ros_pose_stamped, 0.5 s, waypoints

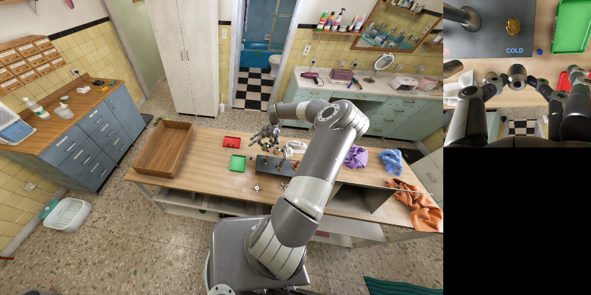R 659 -196 148, 0 0 -100, 32 95 0, 35, tips 0 -30 176, 30 105 171, 0 29 178, -30 105 172. Base. Camera 17 152 925, 63 -4 -77, -7 -100 0
pose: {position: {x: 0.6592, y: -0.1962, z: 0.1481}, orientation: {x: 0.165, y: 0.986, z: 0.000, w: 0.001}}
gripper: {position: 0.0350}
thumb: {thumb_x: 0.0000, thumb_y: -0.0298, thumb_z: 0.1757}
index: {index_x: 0.0303, index_y: 0.1047, index_z: 0.1712}
middle: {middle_x: 0.0000, middle_y: 0.0285, middle_z: 0.1780}
ring: {ring_x: -0.0303, ring_y: 0.1050, ring_z: 0.1715}
base: {forward: 0.0000, left: 0.0000, turn_left: 0.000}

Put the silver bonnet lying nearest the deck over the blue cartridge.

pose: {position: {x: 0.5865, y: -0.1805, z: 0.2236}, orientation: {x: -0.033, y: 0.999, z: 0.000, w: -0.001}}
gripper: {position: 0.0201}
thumb: {thumb_x: 0.0000, thumb_y: -0.0170, thumb_z: 0.1721}
index: {index_x: 0.0303, index_y: 0.0947, index_z: 0.1760}
middle: {middle_x: 0.0000, middle_y: 0.0081, middle_z: 0.1713}
ring: {ring_x: -0.0303, ring_y: 0.0970, ring_z: 0.1757}
base: {forward: 0.0001, left: 0.0000, turn_left: 0.000}
